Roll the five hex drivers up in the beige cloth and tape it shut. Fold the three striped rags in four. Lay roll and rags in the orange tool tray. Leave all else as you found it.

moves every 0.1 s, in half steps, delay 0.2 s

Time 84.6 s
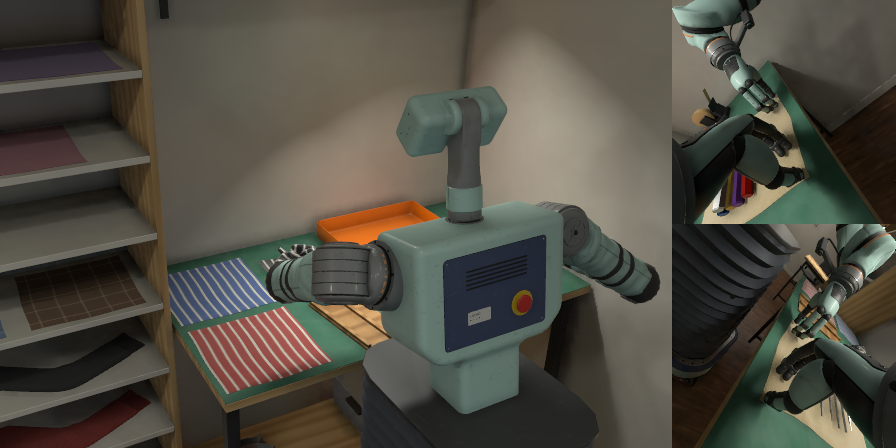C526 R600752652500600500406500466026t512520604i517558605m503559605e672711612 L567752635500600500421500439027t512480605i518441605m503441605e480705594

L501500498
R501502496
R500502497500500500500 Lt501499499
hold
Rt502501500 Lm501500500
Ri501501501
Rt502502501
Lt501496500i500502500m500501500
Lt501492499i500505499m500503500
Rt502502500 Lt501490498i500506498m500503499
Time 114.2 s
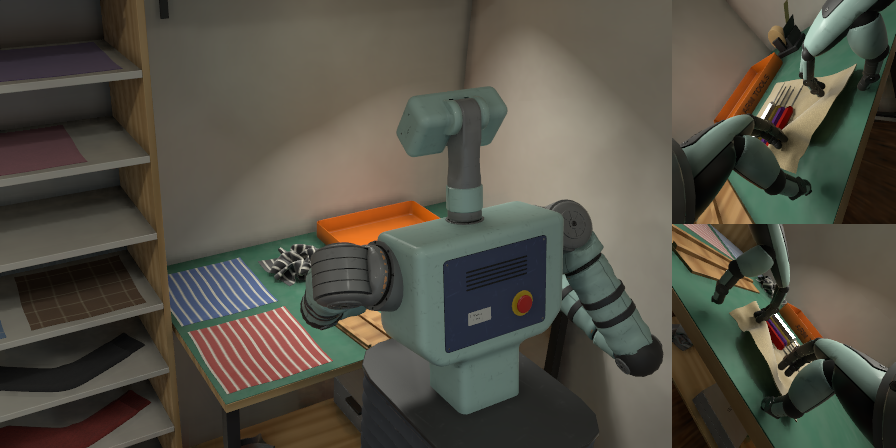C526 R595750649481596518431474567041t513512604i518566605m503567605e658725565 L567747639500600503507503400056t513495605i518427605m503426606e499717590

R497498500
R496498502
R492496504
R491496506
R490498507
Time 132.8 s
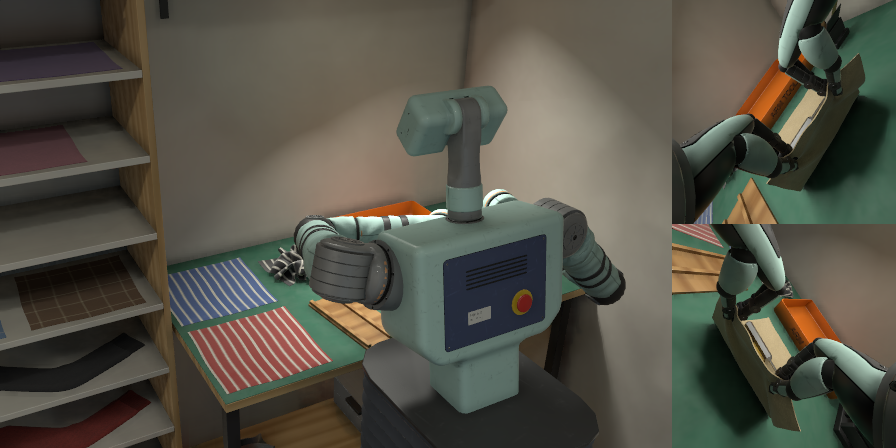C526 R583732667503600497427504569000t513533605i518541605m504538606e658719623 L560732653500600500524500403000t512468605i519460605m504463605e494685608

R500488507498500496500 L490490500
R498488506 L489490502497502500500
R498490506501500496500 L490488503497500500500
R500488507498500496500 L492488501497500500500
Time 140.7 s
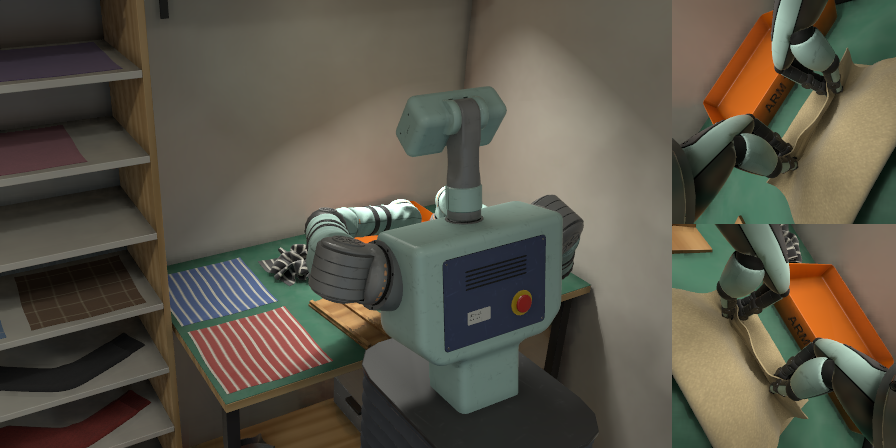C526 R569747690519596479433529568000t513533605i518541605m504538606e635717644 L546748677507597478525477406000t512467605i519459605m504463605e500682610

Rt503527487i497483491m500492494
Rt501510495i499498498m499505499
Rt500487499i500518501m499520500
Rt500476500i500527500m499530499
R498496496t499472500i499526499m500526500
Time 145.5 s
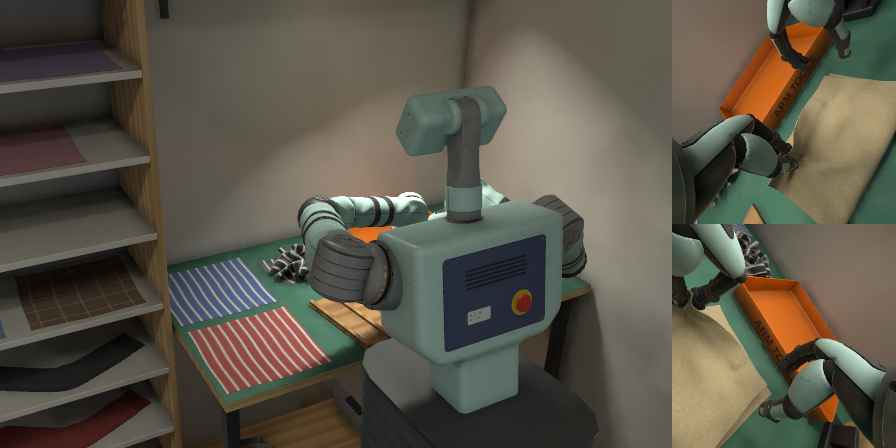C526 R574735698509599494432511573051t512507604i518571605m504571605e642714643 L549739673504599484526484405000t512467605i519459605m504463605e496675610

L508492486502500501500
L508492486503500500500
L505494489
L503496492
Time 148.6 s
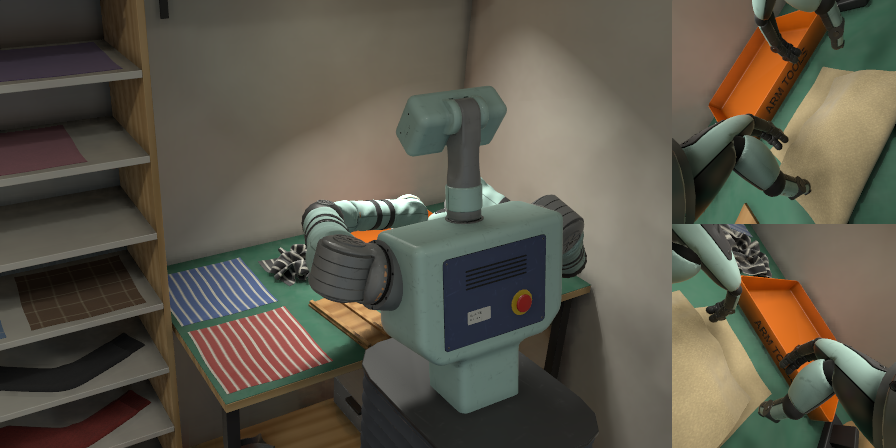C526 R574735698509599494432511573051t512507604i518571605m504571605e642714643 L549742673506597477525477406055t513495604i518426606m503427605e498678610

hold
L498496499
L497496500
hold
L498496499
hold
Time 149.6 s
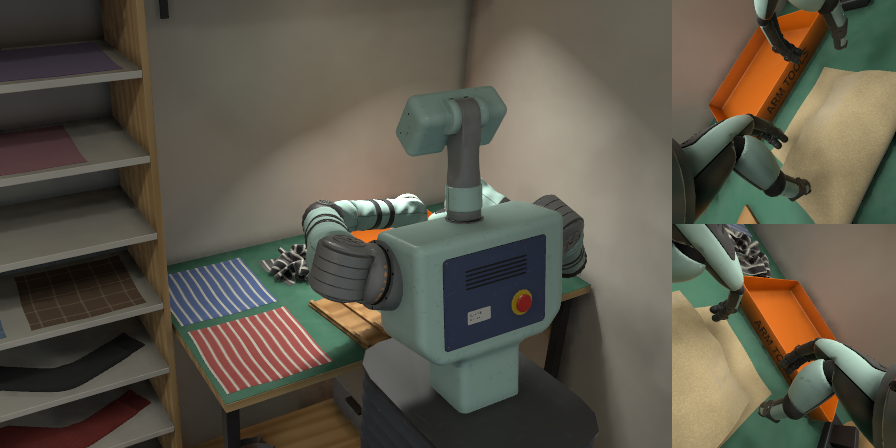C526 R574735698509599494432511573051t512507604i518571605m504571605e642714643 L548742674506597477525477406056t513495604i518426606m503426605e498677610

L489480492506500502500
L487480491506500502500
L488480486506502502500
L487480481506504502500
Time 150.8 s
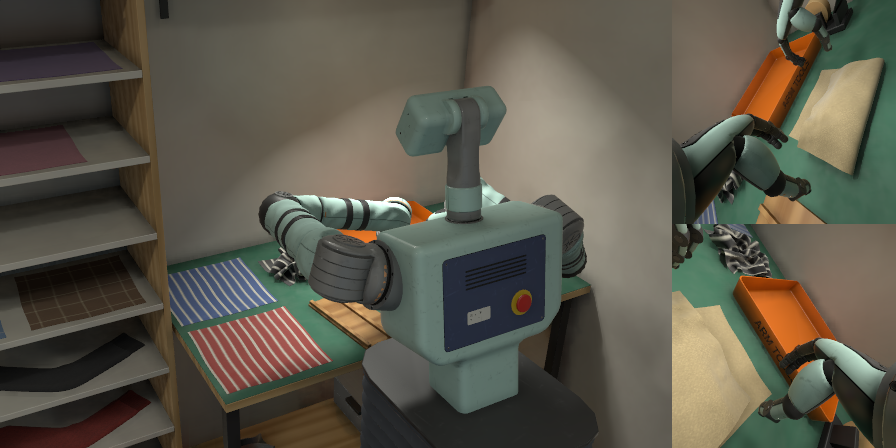C526 R574735698509599494432511573051t512507604i518571605m504571605e642714643 L539732659501600494507493400056t513495604i518426606m503426605e475671604

L485488462504514501500
L490492476503508500500
L495496487
hold
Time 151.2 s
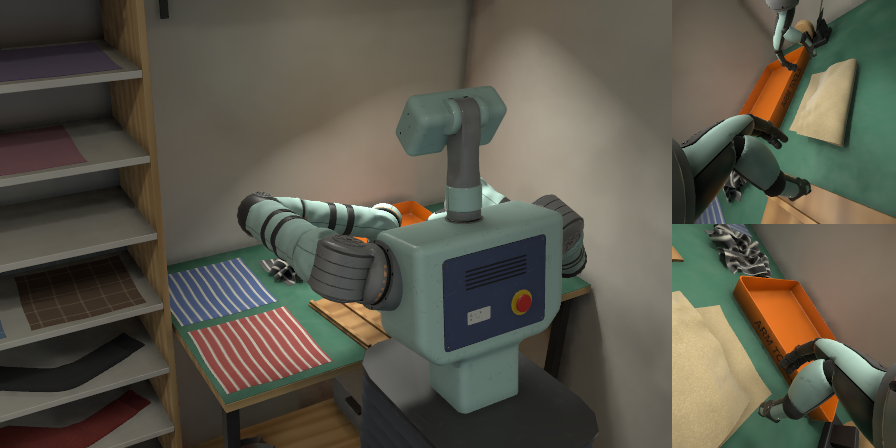C526 R574735698509599494432511573051t512507604i518571605m504571605e642714643 L535729649500600500494500400056t513495604i518426606m503426605e465669598

hold
hold
R492496494500498500500t501498500i500503500m500503500 L498496496500502500500
R484496488497496498500t501492500i500508500m500508500 L495496494
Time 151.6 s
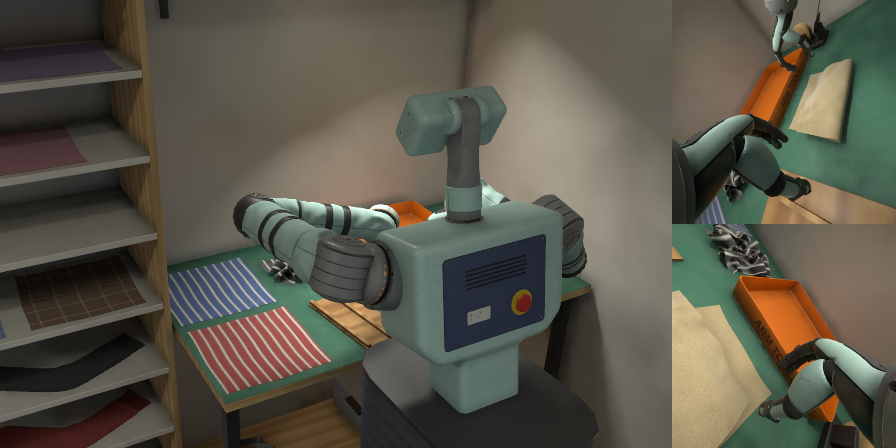C526 R574735698509599494432511573051t512507604i518571605m504571605e642714643 L534729648500600500494500400056t513495604i518426606m503426605e464669598

R471498482493494495500t500487500i500513500m500513500 L493496490500504500500
R460498477495492494500t500485499i500513500m500516500 L489496487500504500500
R454496475493490493500e460500518 L486494485500504500500
R452496474490490493500i500505499e455500519 L486494485500506500500
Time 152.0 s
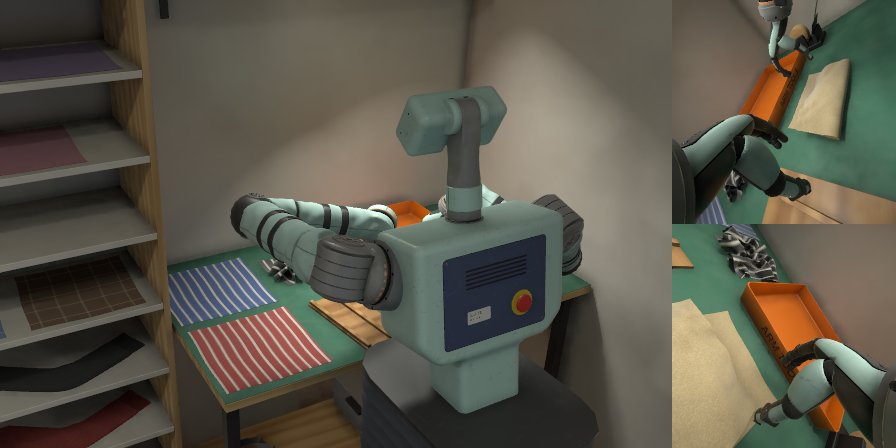C526 R568735695513599491429516569076t513495605i518584605m503584606e638713646 L533729647500600500491500400056t513495604i518426606m503426605e462669597

R451496473490490493500t500498499 L488496486500506500500
R454498472493488493500 L488496486500506500500
R454498472493488493500t500499500 L488494486
R455500473491490491500 L488494486502504501500
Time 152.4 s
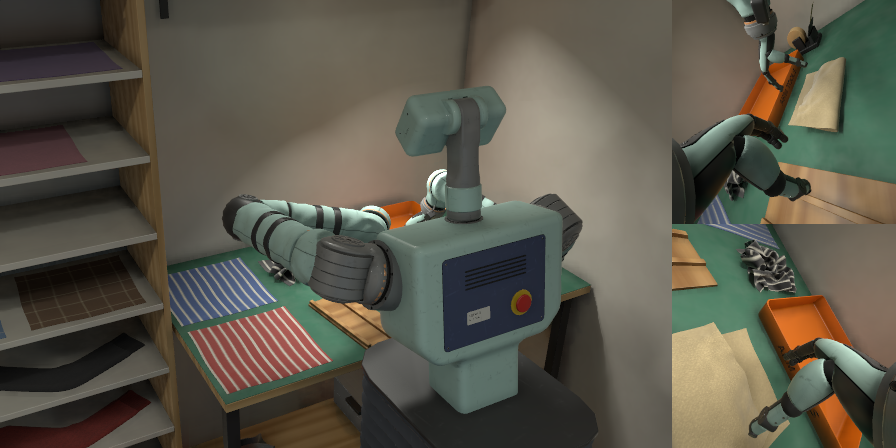C526 R559735690519597486426524563080t513490603i518589604m503590606e631713649 L530729644500600500487500401056t513495604i518426606m503426605e459668594

R457506477491490491500 L491494489
R461510479491492491500 L496496492500502500500
R468514482493492490500 L499498494
R474518484493492490500
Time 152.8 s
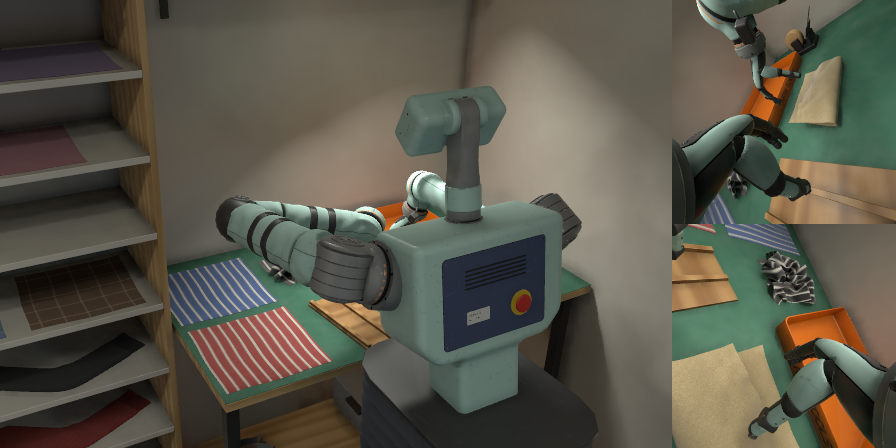C526 R549737684528594481423534554080t513489603i518589604m503590606e619711654 L528728642500600500484500401056t513495604i518426606m503426605e456668592

R479518488494494491500
R487516491497496493500
R495514494
R498512496
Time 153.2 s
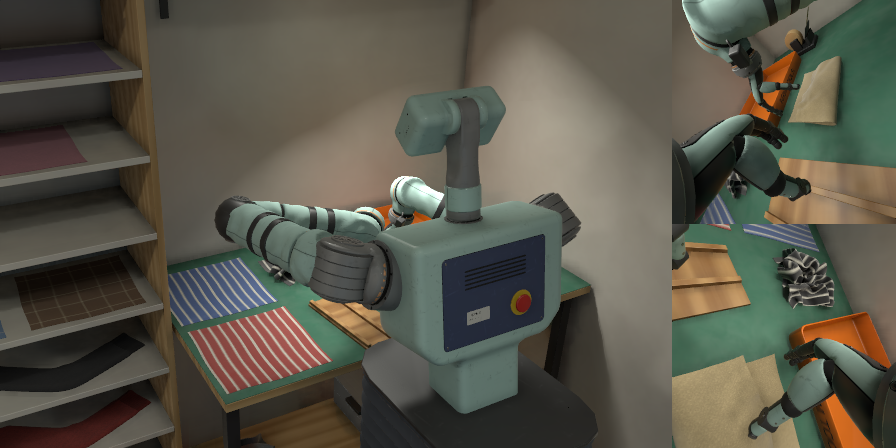C526 R544742682535591478423542549080t513489603i518589604m503590606e613710654 L528728642500600500484500401056t513495604i518426606m503426605e456668592

R500508497e493512493
R501504498
hold
hold
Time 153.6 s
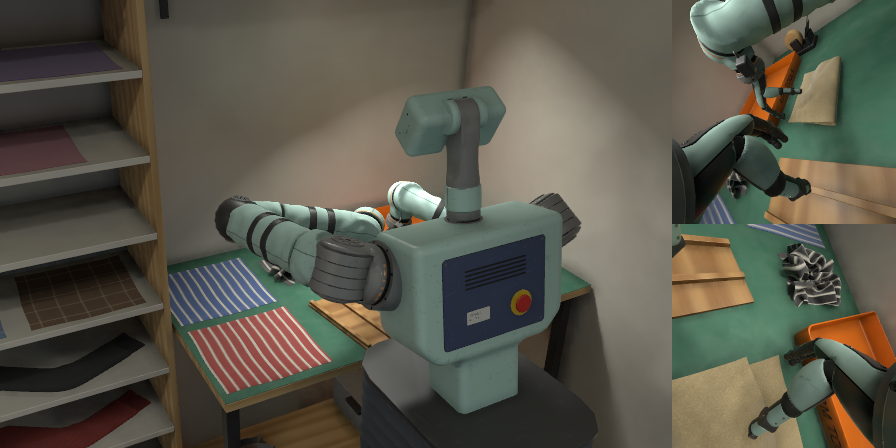C526 R544744681536591478423542549080t513489603i518589604m503590606e613712653 L528728642500600500484500401056t513495604i518426606m503426605e456668592

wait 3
R498498496
R496502495
R496504495
R496502495
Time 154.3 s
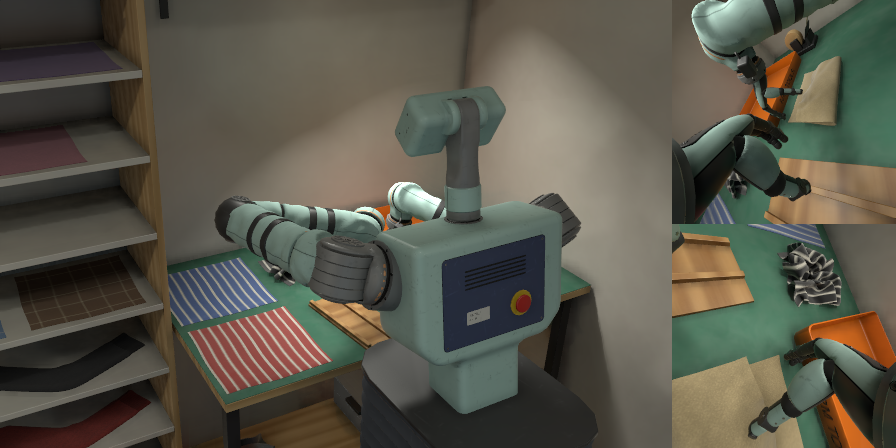C526 R544745681535591478423542549080t513489603i518589604m503590606e612713653 L528728642500600500484500401056t513495604i518426606m503426605e456668592

hold
R500498497
hold
hold
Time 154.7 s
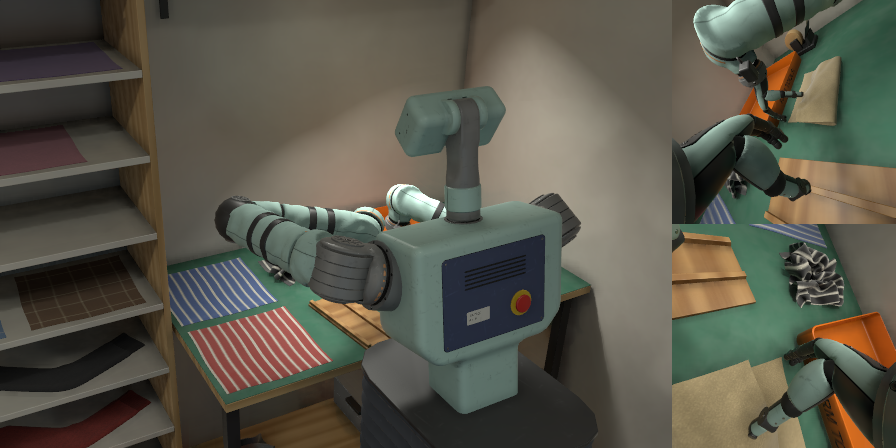C526 R543746681535591478423542549080t513489603i518589604m503590606e612713652 L528728642500600500484500401056t513495604i518426606m503426605e456668592

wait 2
R502500497
R502502497
R502500497
R502500497
R502502497
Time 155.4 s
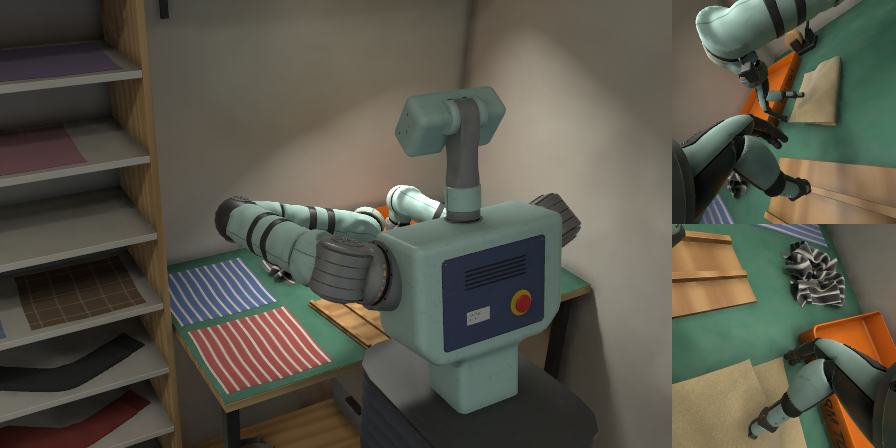C526 R543747681535591478423542549080t513489603i518589604m503590606e612714652 L528728642500600500484500401056t513495604i518426606m503426605e456668592

R502502497
hold
Rm500499500
hold
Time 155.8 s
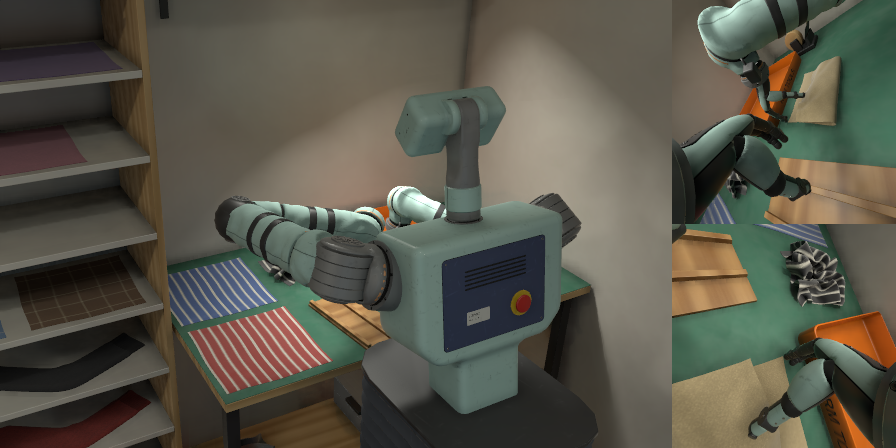C526 R544747681535591479423541549080t513489603i518589604m503590605e613714652 L528728642500600500484500401056t513495604i518426606m503426605e456668592

hold
R503502495
R507500493
R510500493
R510500493
R510500493m500496501
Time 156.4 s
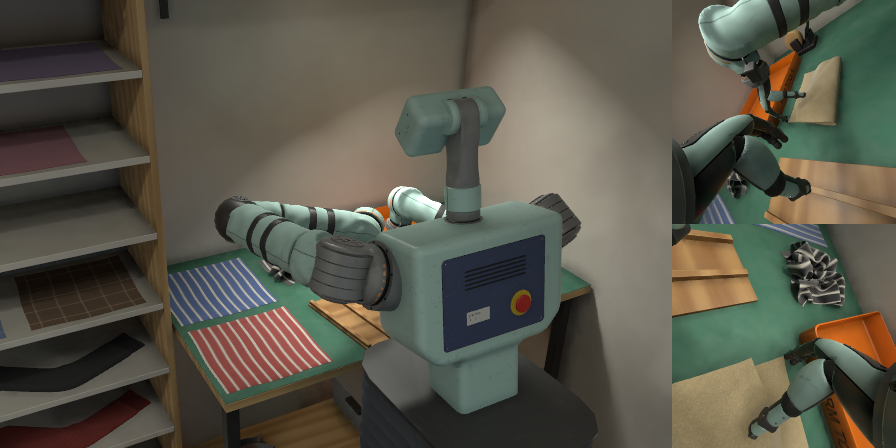C526 R544747680535591479423541549080t513489603i518589604m503592604e614714652 L528728642500600500484500401056t513495604i518426606m503426605e456668592

R510498493
R510498493
R510498493m500497501
R510498493498500499500
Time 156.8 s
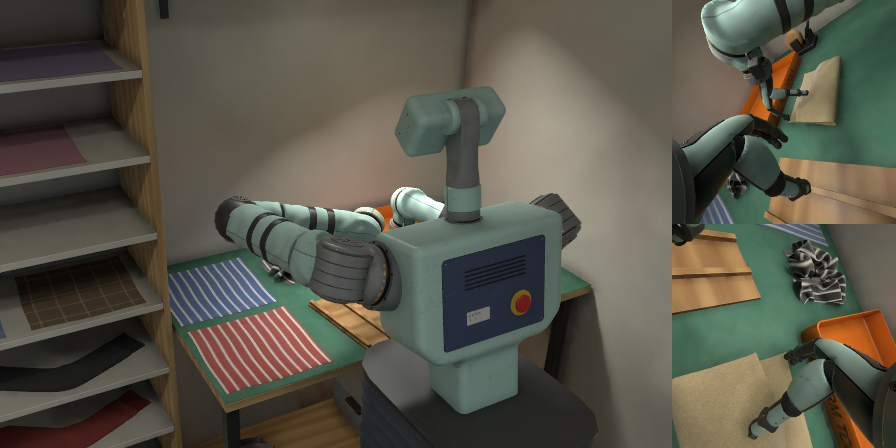C526 R546747679535591479423541549080t513489603i518589604m503590605e615714651 L528728642500600500484500401056t513495604i518426606m503426605e456668592

R510498493
R509498491m500499501
R509498491
R510498493
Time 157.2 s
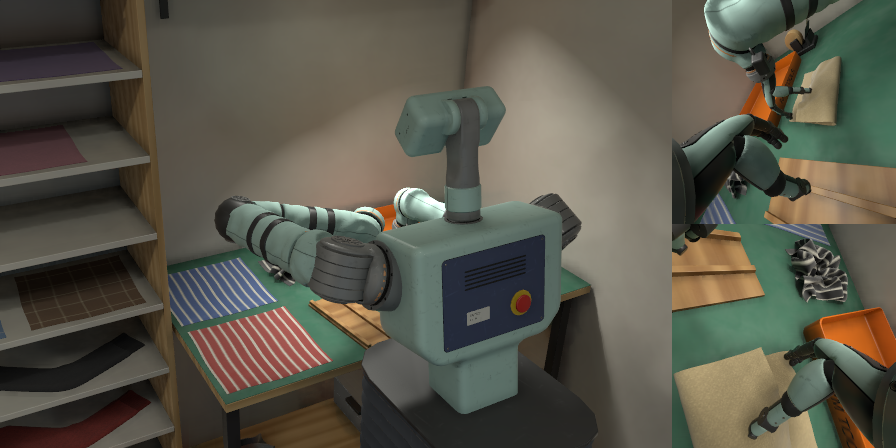C526 R548747678535591478423541549080t513489603i518589604m503589605e617715651 L528728642500600500484500401056t513495604i518426606m503426605e456668592

R510498493
R510498493m501498500
R510498493
R507498493
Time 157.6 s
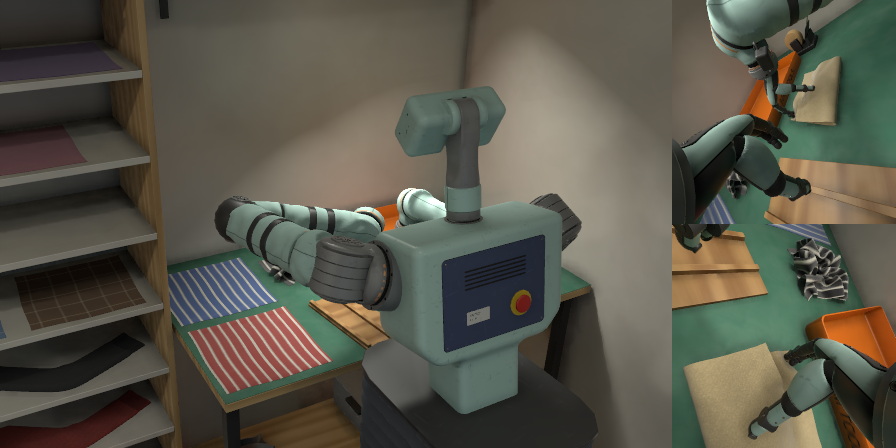C526 R550747677535591478423541549080t513489603i518589604m503590606e620715651 L528728642500600500484500401056t513495604i518426606m503426605e456668592

R507498493
R507498493
Rm499500500
hold
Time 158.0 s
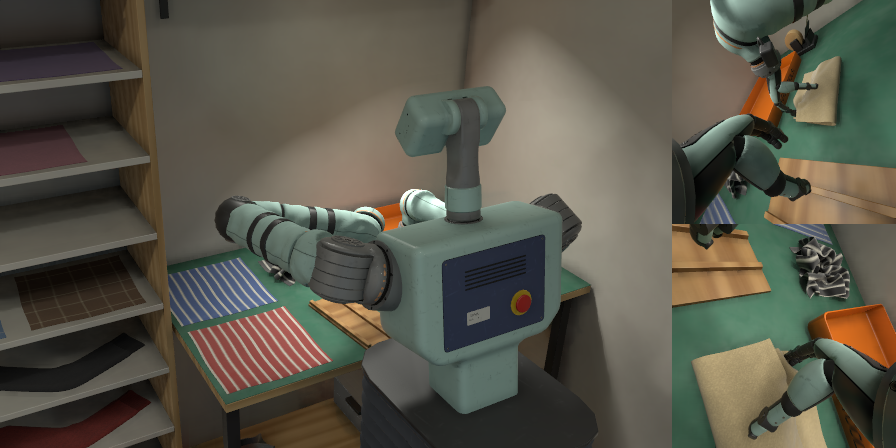C526 R552747676535591478423541549080t513489603i518589604m504589605e621715650 L528728642500600500484500401056t513495604i518426606m503426605e456668592

hold
R500496497t500505501i500495501m500495500
R500494500
R499492502t500505501i500495501m500495500
R497490500t500504501i500497500m499500500
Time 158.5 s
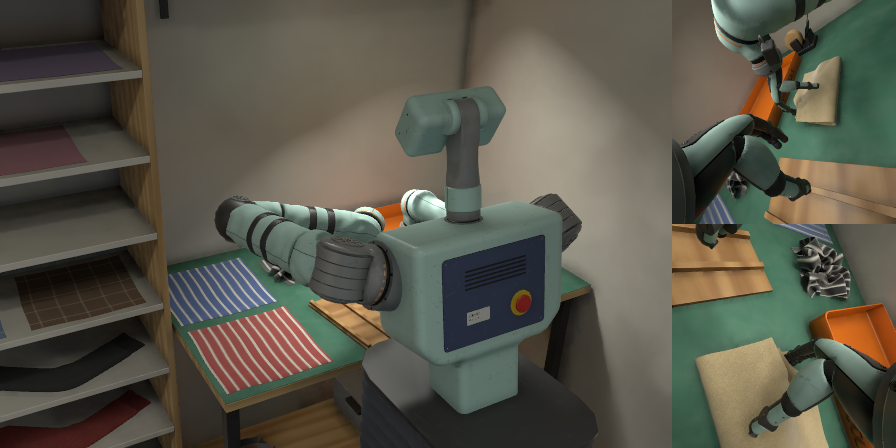C526 R552747675535591478423542548080t513492604i518586605m504586605e622715650 L528728642500600500484500401056t513495604i518426606m503426605e456668592

R495488504500502500500t500509501i500495501m500498500 L500496497
R495488511500504500500t500502500i500499500m500498500
R494490515500508500500t500505501i500497501m500497500
R493492517500510500500t500514501i500490501m500494500
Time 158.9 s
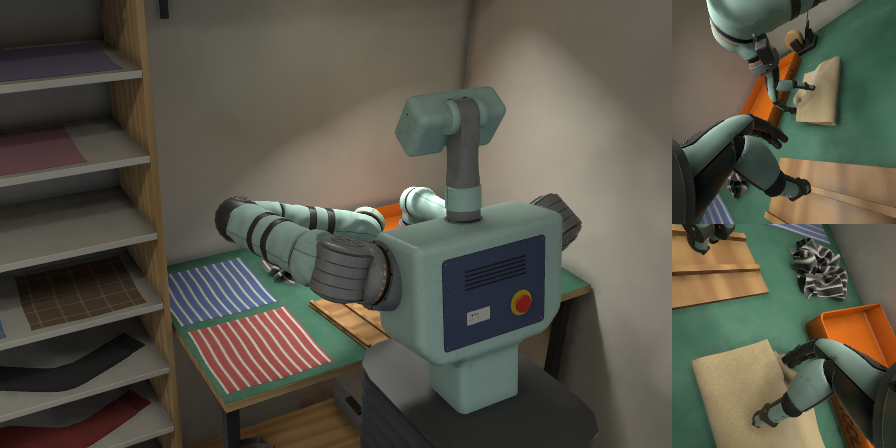C526 R551745677535591477424542550069t513500605i518580606m503583605e621713652 L528728642500600500484500401056t513495604i518426606m503426605e456668592

R493492520500512500500t500501500i500501500m500499500
R495494521501514498500t500506500i500498500m500498500
R499496519501516498500t500491499i500505499m500502500
R503498517500520500500t500493499i500503499m500501500
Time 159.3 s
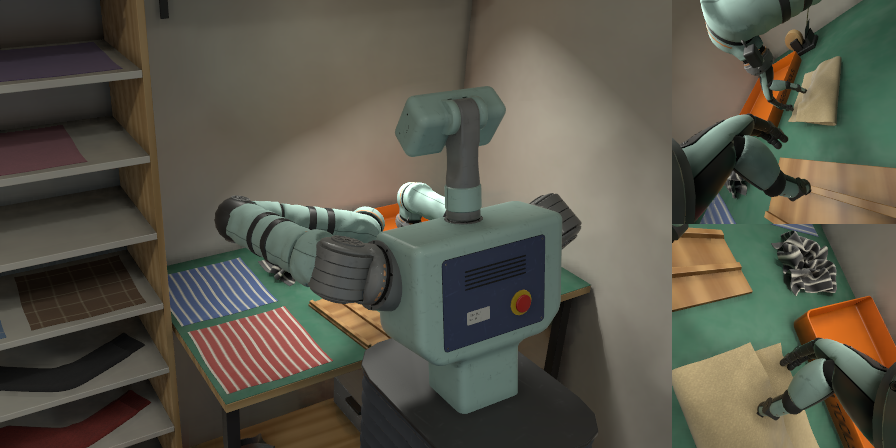C526 R550744682533590473429543556061t513505606i518578607m503580605e618712653 L528728642500600500484500401056t513495604i518426606m503426605e456668592

R507500515500524500500
R510500514500526500500
R510500514498524499500
R508502516500522497500
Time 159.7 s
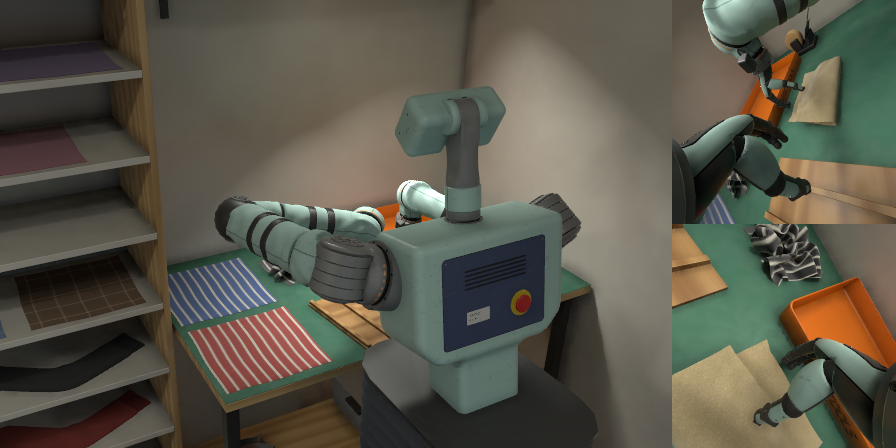C526 R551745686528590468440543567069t513499605i518580606m504580605e618711654 L528728642500600500484500401056t513495604i518426606m503426605e456668592

R506502512501518498500
R504502505500512500500
R502502501500506500500m500502500
R500502500500502500500
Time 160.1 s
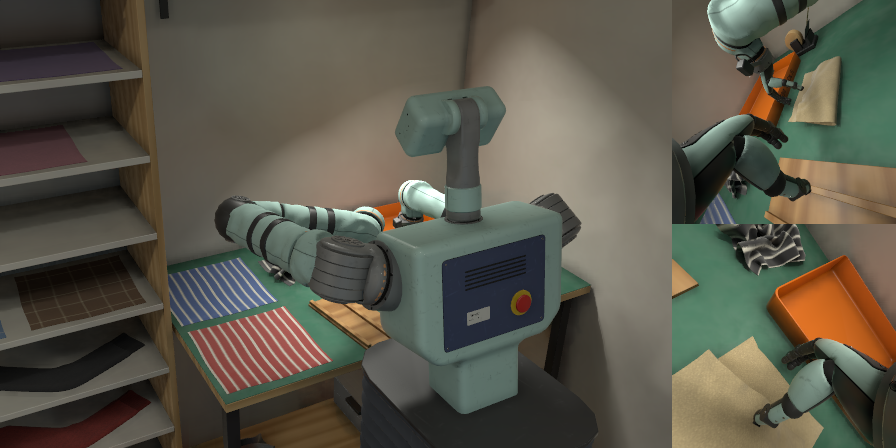C526 R552746688525590463450544575069t513499605i518581606m504580605e618710654 L528728642500600500484500401056t513495604i518426606m503426605e456668592

R501500498
hold
Rm499501499
hold
hold
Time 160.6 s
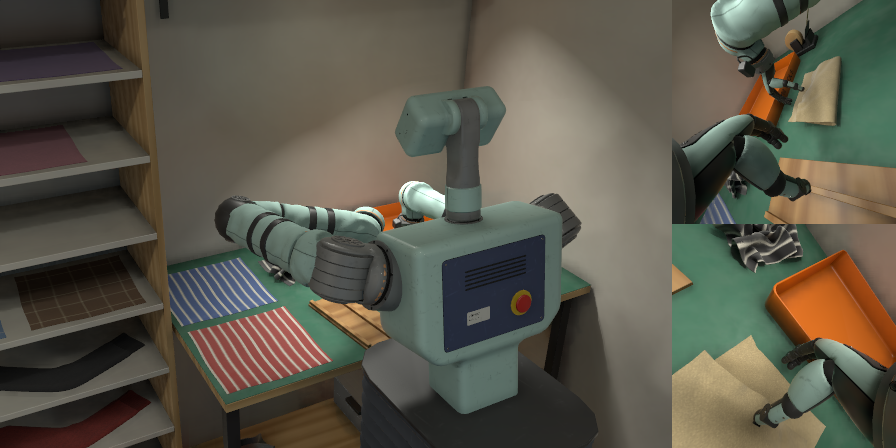C526 R552747688524590463451544575069t513499605i518581606m503580605e618711654 L528728642500600500484500401056t513495604i518426606m503426605e456668592

R501496498500498500500 L502498504497500500500t500505500i500495500m500495500
R503496500500496500500 L503500510t500511500i500490500m500489500
R503494500500494500500m500501500e494504498 L506500516494498501500t500515499i500486499m500485500
R504494501500490500500 L507502522492496501500
R506494499500488500500 L506502526492496501500
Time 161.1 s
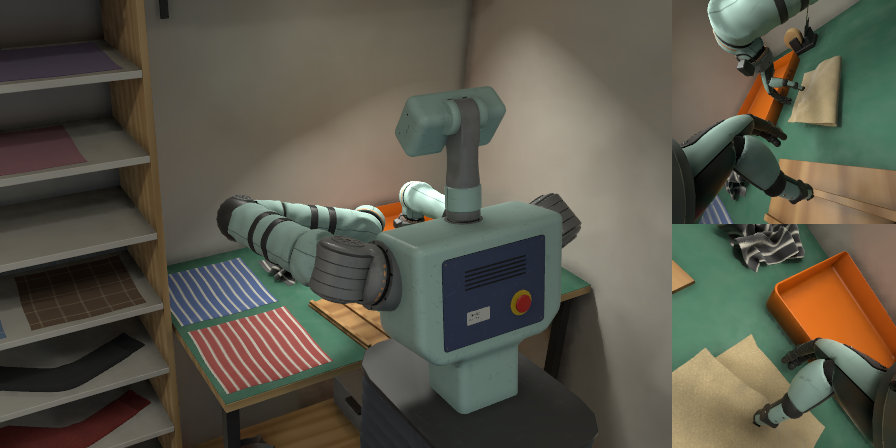C526 R553746688525590464449544574069t513499605i518581606m503581605e618711654 L528729644499600497485497401077t513505604i518416605m503416606e458667593

R506494499500488500500 L508502527493496500500
R506494499500488500500 L508502527493496500500
R506492499500488500500m500499501 L508504527492496501500
R506492499500486500500 L509504529492496501500
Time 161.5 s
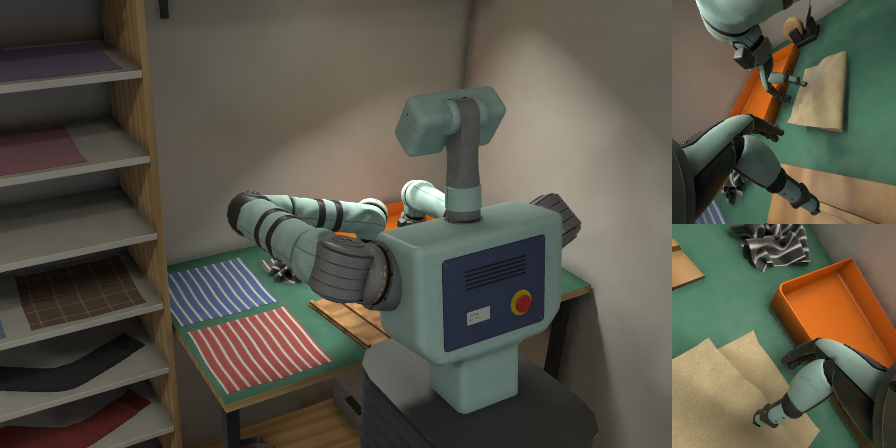C526 R554746689529590466442544568070t513499605i518581606m503581605e619711654 L530730651499600490488490401081t513511603i518411604m503410605e463667597

R507494500502486501500m500499500 L508506530492494501500
R509496501502488501500 L507508535490494500500
R509498501500488500500 L508510537490494500500
R509498504500488500500 L509512539489494502500
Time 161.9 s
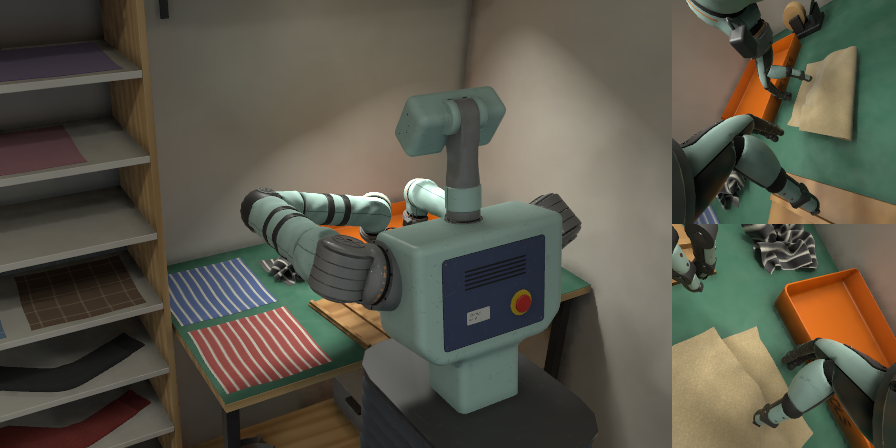C526 R556745690531590470435543562069t513499605i518581606m503580605e621710654 L532732658499598482492482402081t513511603i518411604m503410605e470667602

R511496505502488501500 L510514541487494501500
R511496505502486501500 L512514542488494499500
R511496505500486500500 L510514541490494500500
R509498504500488500500 L508516540489494502500
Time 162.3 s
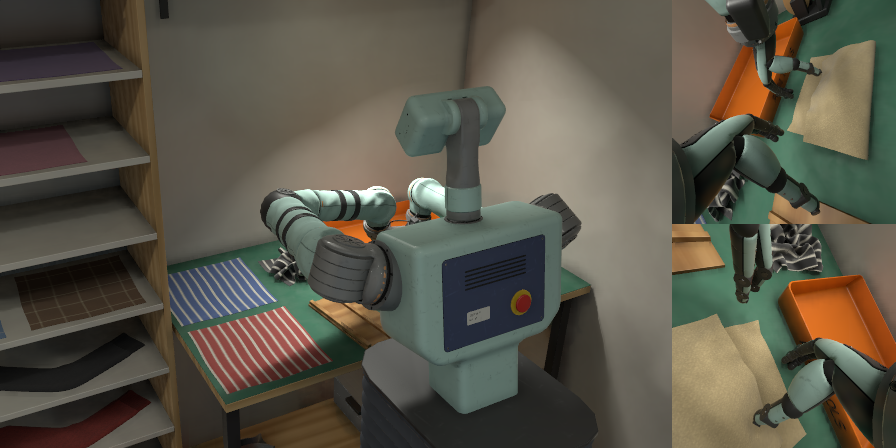C526 R558746691534590473429543556069t513499605i518581606m503580605e622710654 L534736667500596472496472404081t513511603i518411604m503410605e480670607

R509498504502488501500 L508516537490494500500
R508498503502490501500 L506514529493496500500
R504496501500494500500 L504514518494498501500
R501496498 L503514507
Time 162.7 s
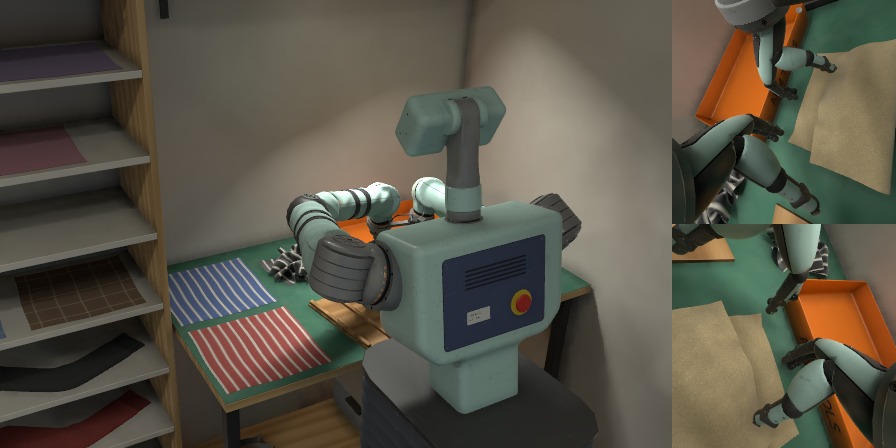C526 R560746693535591477424542550069t513499605i518581606m503580605e623710653 L536739675501593464500464407081t513511603i518411604m503410605e491674609

R500498497 L500514500
L500514497
R500498497 L500512497
L500508497
